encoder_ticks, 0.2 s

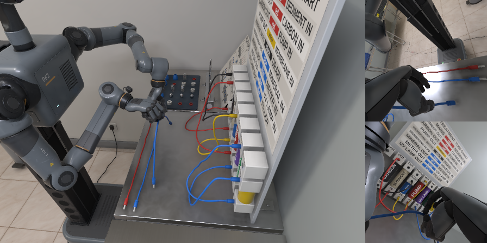R joints 15 13 -59 119 -50 -94 66, 484 -18 200, 54 -15 -83, 80 -21 56, 0, tips 17 36 108, 24 52 110, 6 45 63, -14 43 56. L joints 48 70 -56 128 92 -70 -83, 454 132 117, 41 -1 -91, 72 61 32, 29, tips 17 -24 124, 26 -70 125, 6 -70 125, -15 -70 121. Torso joints 768. Base. Camera 663 -668 791, -10 74 -67, 99 10 -3
2224,2194,1379,3402,1484,973,2799,0,17,36,108,24,52,110,6,45,63,-14,43,56,2591,2839,1416,3507,3092,1246,1098,29,17,-24,124,26,-70,125,6,-70,125,-15,-70,121,768,0,0,2048

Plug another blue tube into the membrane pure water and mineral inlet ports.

2229,2191,1379,3404,1477,971,2796,0,19,50,101,23,39,100,6,45,63,-13,42,56,2590,2833,1411,3504,3085,1249,1100,29,17,-24,123,26,-71,125,6,-70,125,-15,-71,121,768,0,0,2048
